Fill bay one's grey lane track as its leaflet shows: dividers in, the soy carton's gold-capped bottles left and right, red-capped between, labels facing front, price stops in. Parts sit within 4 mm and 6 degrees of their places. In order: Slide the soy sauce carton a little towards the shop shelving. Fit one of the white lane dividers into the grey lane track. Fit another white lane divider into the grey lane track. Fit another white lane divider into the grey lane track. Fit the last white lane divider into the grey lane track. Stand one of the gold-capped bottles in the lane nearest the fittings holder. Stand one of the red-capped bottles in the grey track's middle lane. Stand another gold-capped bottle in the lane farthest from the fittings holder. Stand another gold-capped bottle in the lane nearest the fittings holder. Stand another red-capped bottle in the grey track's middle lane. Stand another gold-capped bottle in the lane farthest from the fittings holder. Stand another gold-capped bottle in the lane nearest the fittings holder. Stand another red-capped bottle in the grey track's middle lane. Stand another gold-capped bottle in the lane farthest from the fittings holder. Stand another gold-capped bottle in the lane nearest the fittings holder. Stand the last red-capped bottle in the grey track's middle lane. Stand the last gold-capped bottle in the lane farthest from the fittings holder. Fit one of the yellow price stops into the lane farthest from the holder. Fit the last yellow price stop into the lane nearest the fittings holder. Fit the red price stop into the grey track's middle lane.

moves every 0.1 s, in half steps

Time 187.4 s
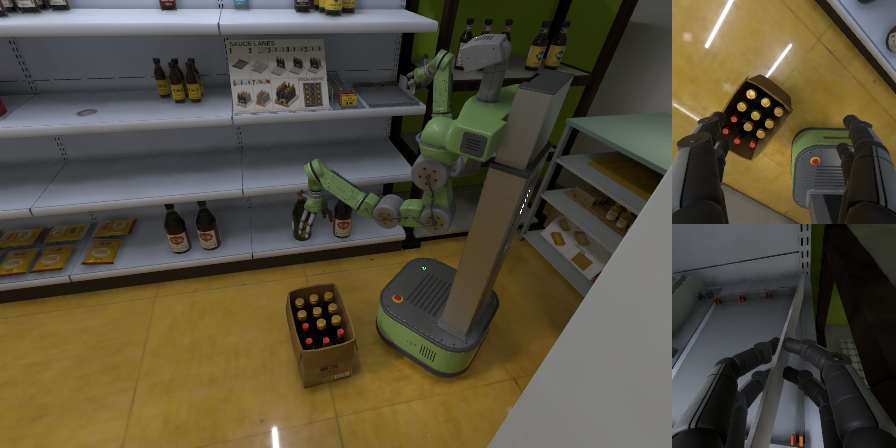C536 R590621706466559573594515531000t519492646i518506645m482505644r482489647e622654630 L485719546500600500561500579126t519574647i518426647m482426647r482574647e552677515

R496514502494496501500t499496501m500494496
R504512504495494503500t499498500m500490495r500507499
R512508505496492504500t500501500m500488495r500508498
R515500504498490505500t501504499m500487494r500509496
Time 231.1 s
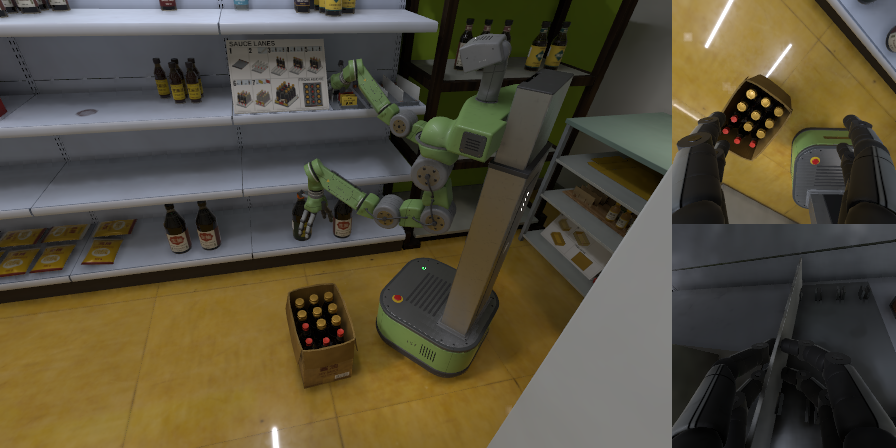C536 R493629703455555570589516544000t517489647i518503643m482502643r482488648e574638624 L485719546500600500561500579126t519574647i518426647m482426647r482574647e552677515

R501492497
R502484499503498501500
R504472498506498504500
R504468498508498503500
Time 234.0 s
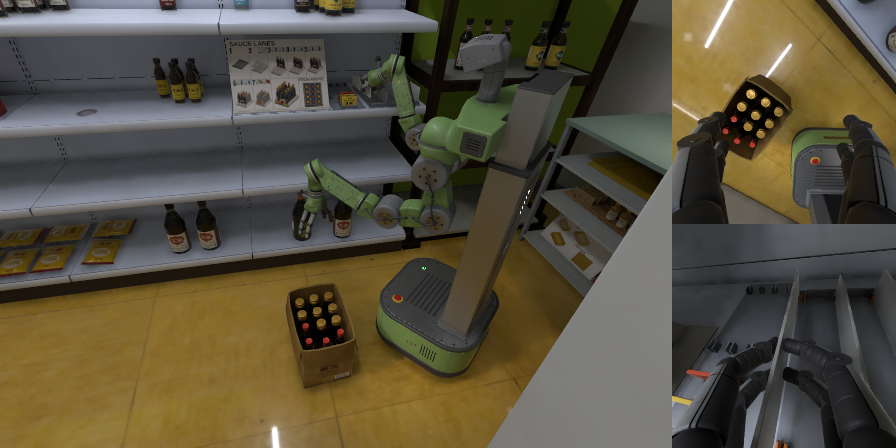C536 R536621693459556572590512542000t519491648i518505644m482504642r482489645e593651621 L485719546500600500561500579126t519574647i518426647m482426647r482574647e552677515

R515502499t499499498i500493496m500494499
Rt499500497i500490494m500492498
Rt499501495i500488492m500490496
Rt500505495i500486491m500488494
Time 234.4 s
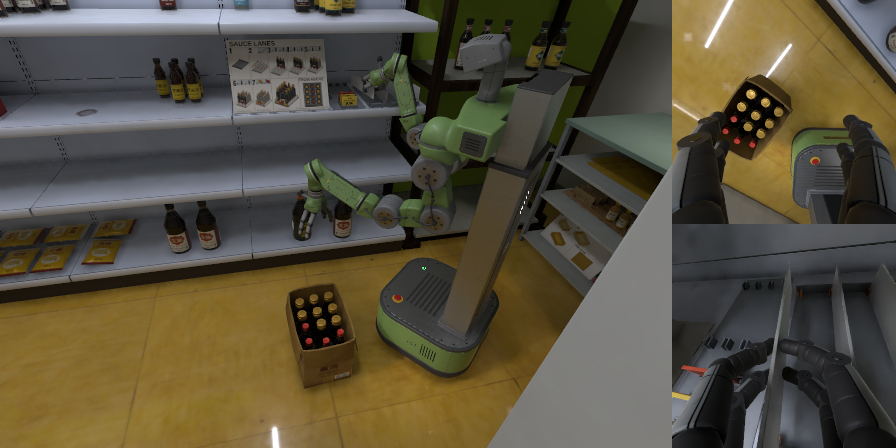C536 R538622693459558571590513542000t518487647i518502642m482504643r482489645e594650621 L485719546500600500561500579126t519574647i518426647m482426647r482574647e552677515

Rt500509496i500487492m500486492
Rt501514497i500487494m500485491
hold
hold
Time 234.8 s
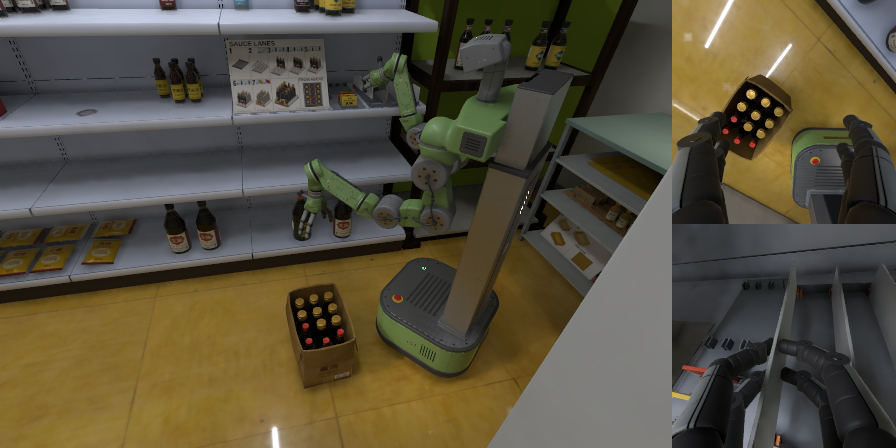C536 R538622693459558570590513542000t519487647i518501642m482502642r482487646e594650621 L485719546500600500561500579126t519574647i518426647m482426647r482574647e552677515

R508496503497500499500i500500501m500498499
R515496504i500499500
R518498504495500498500m500496498
R516504505493500499500i500492496m500492497
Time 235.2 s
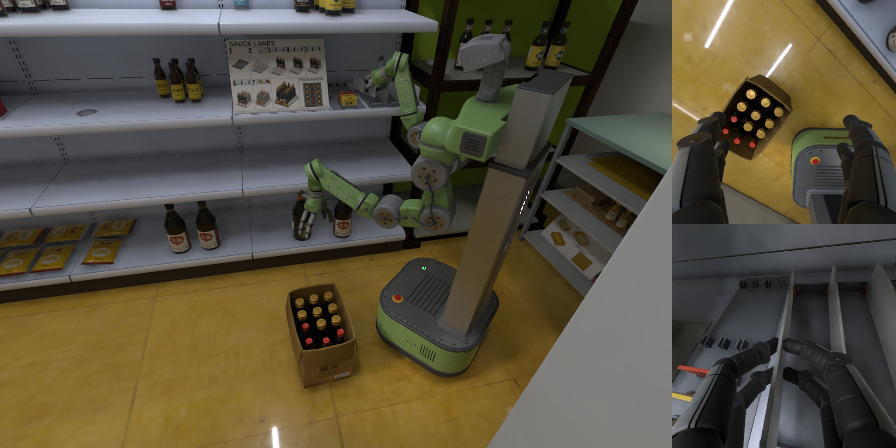C536 R540622694460560569590513541000t519491646i518506644m482505643r482489645e595649623 L485719546500600500561500579126t519574647i518426647m482426647r482574647e552677515

R509508504493502499500i500487493m500489495
R502514504493502499500i500483490m500486493
R495512503496504502500
R489506501498508505500
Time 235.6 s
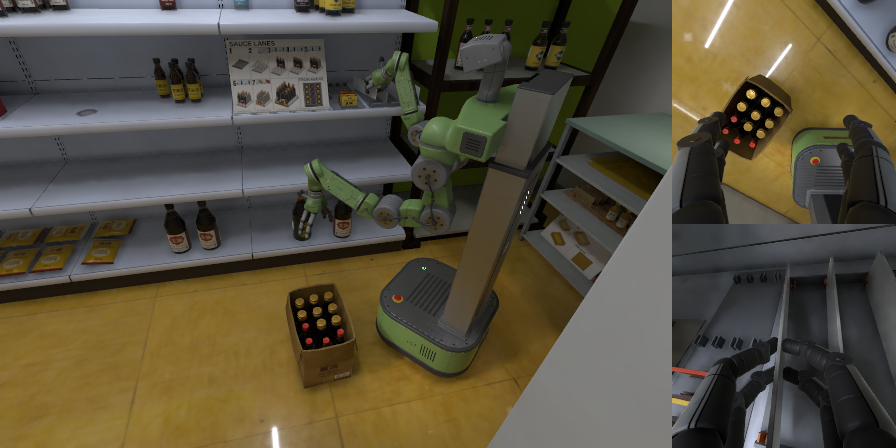C536 R541624695461563567591515540000t519490646i518504643m482504643r482489645e595649623 L485719546500600500561500579126t519574647i518426647m482426647r482574647e552677515

R489502501498508505500i500495499m500496498
R491502500497506504500i500493498m500493497
Ri500489497m500491495
Ri500486495m500486493
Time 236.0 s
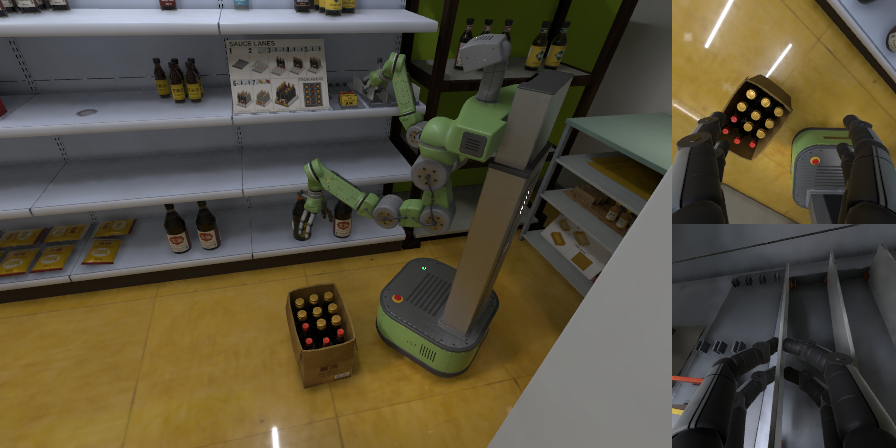C536 R538625695462562568592518535000t519490646i518505644m482505644r482489645e594649623 L485719546500600500561500579126t519574647i518426647m482426647r482574647e552677515

Ri500485493m500483490
R502498499i500483491m500483490
hold
hold
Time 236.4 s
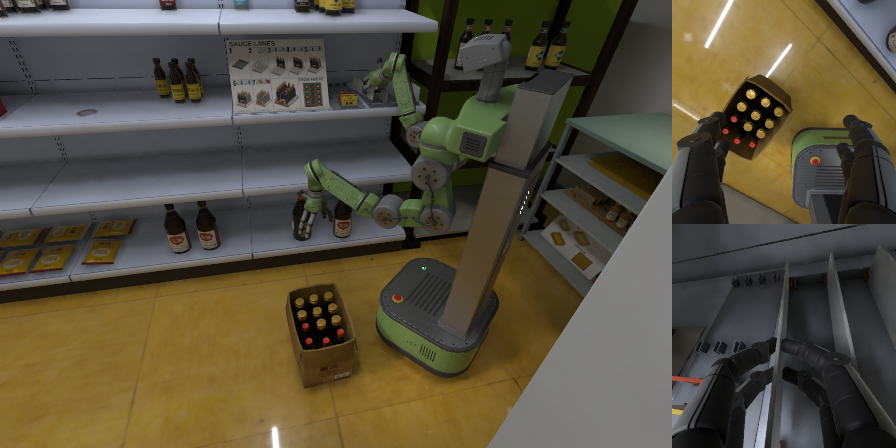C536 R538625695462562568592518535000t519489647i518503643m482503643r482488645e594649623 L485719546500600500561500579126t519574647i518426647m482426647r482574647e552677515

R502490499
R501482497
R503474496
R503470496
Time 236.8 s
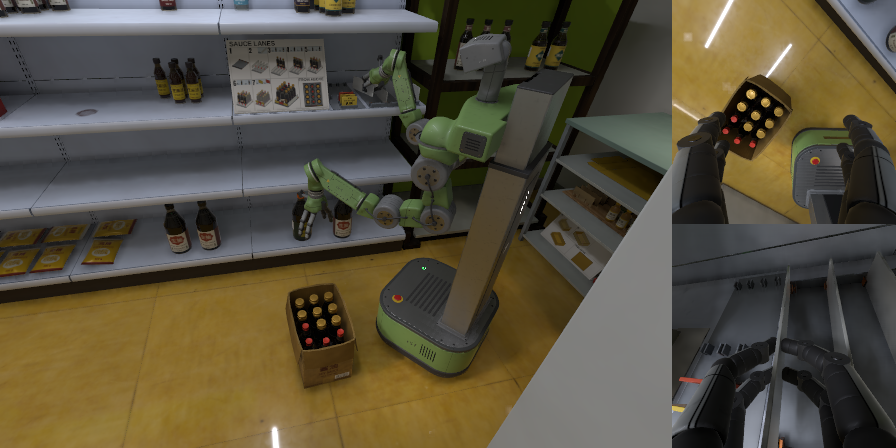C536 R538622695462563568592518535000t519489647i518503643m482503642r482488645e593647623 L485719546500600500561500579126t519574647i518426647m482426647r482574647e552677515

R502476495503502496500
R500488491505504493500
R497500490509506491500
R497504490509508491500
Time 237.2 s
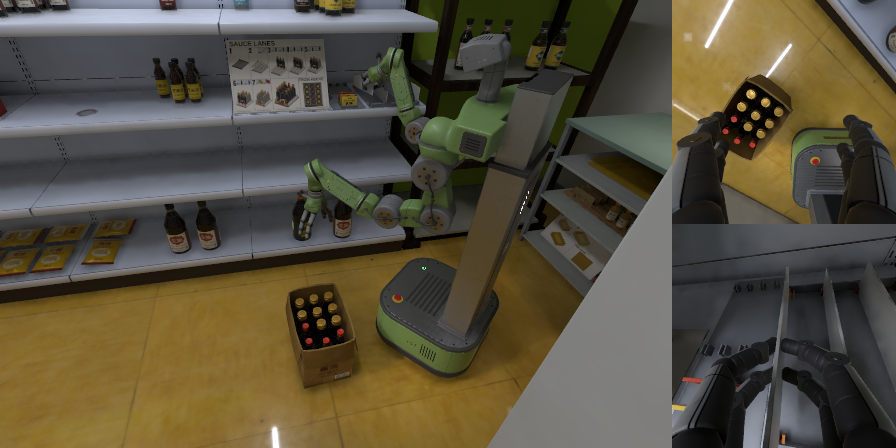C536 R538619694467562572594512533000t519489647i518503643m482503642r482488645e592644622 L485719546500600500561500579126t519574647i518426647m482426647r482574647e552677515

R498506492509508491500
R499504494507506492500
R500502496
hold
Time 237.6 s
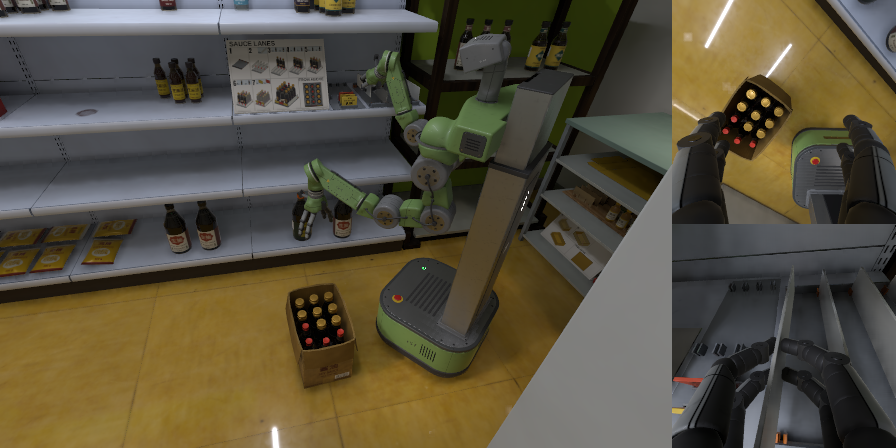C536 R537620693472560575595506530000t519489647i518503643m482503642r482488645e590645619 L485719546500600500561500579126t519574647i518426647m482426647r482574647e552677515

hold
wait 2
R496500497
R487502497502500499500
R480502496
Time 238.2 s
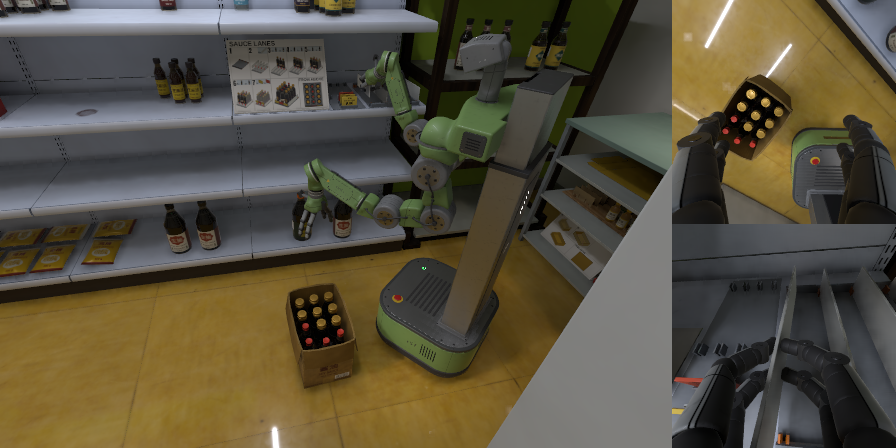C536 R536621693473560575595506530000t519489647i518503643m482502642r482488645e589645619 L485719546500600500561500579126t519574647i518426647m482426647r482574647e552677515

R479504495
R487508497498500501500
R496512500496498500500
R504512503496496500500i500496497m500497499
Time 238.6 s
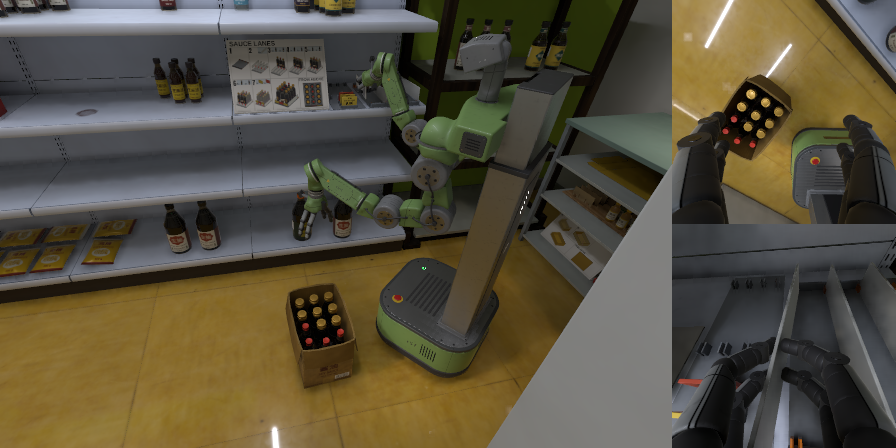C536 R533622693473561575595506529000t519489647i518503643m482502642r482488645e588645618 L485719546500600500561500579126t519574647i518426647m482426647r482574647e552677515

R509510504496494502500i500495496m500496499
R514504506498492505500i500493495m500494498
R517500507498490505500i500488493m500490496
R519500506500490504500i500485491m500487494
